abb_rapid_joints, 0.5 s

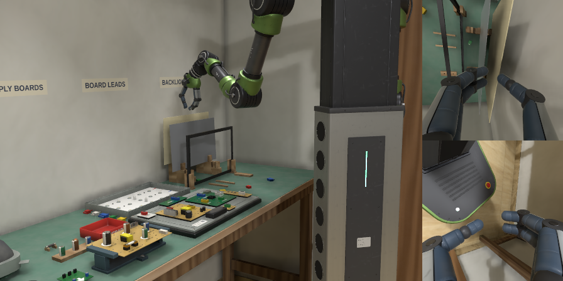R joints 31 -11 31 0 -30 -98, 127 -146 602, 13 66 -74, 39 65 65, 28, tips 0 -23 129, 12 22 131, -12 22 131. L joints 18 22 99 -25 -76 -153, 620 457 1129, 12 15 -98, 64 75 19, 16, tips 0 17 145, 12 -16 147, -12 -16 147. Torso joints 781. Base. Camera -1396 683 1267, 98 -16 -15, -16 -99 -2
T_ROB_R: MoveAbsJ [30.7,-10.7,31.0,-0.3,-30.1,-97.9], vmax, fine, tool0;
T_ROB_R: g_MoveTo 28.1;
T_ROB_R: Set_thumb [0.0,-23.1,129.4];
T_ROB_R: Set_index [11.5,21.9,130.6];
T_ROB_R: Set_middle [-11.5,22.2,130.9];
T_ROB_L: MoveAbsJ [17.9,22.2,99.2,-24.8,-76.2,-152.6], vmax, fine, tool0;
T_ROB_L: g_MoveTo 16.1;
T_ROB_L: Set_thumb [0.0,17.1,145.4];
T_ROB_L: Set_index [11.5,-16.1,146.6];
T_ROB_L: Set_middle [-11.5,-16.2,146.8];
Set_torso [780.6];
Set_base [0.0,0.0,0.0];

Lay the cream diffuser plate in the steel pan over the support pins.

T_ROB_R: MoveAbsJ [30.8,-10.7,31.0,-0.3,-30.1,-98.0], vmax, fine, tool0;
T_ROB_R: g_MoveTo 28.3;
T_ROB_R: Set_thumb [0.0,-23.2,129.4];
T_ROB_R: Set_index [11.5,21.8,130.6];
T_ROB_R: Set_middle [-11.5,22.3,130.9];
T_ROB_L: MoveAbsJ [17.2,24.0,93.3,-23.8,-71.0,-152.5], vmax, fine, tool0;
T_ROB_L: g_MoveTo 16.7;
T_ROB_L: Set_index [11.5,-16.1,146.2];
T_ROB_L: Set_middle [-11.5,-16.1,146.1];
